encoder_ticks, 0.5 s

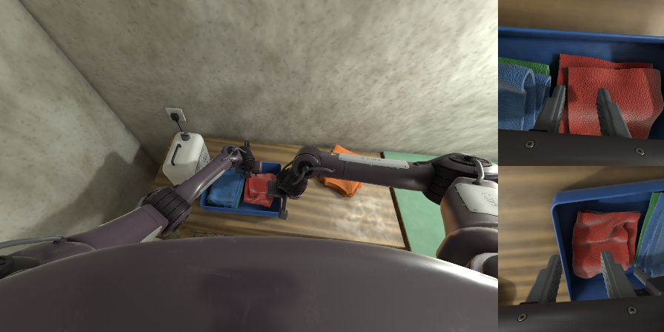R joints 56 41 -94 108 -61 -39 152, 382 -110 171, 18 7 -98, 10 99 9, 42. L joints 33 -3 -42 39 -32 -48 -119, 538 -15 52, 16 -15 -98, -13 -98 13, 34. Torso joints 921. Base. Head 0 60. Camera 123 -1 855, 50 0 -87, 0 -100 0
2689,2516,982,3274,1358,1606,3777,42,2425,2017,1570,2492,1689,1499,689,34,921,0,0,2048,2047,2731

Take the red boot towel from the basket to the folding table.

2689,2516,982,3274,1358,1606,3777,42,2446,1992,1564,2410,1716,1548,661,34,921,0,0,2048,2048,2731
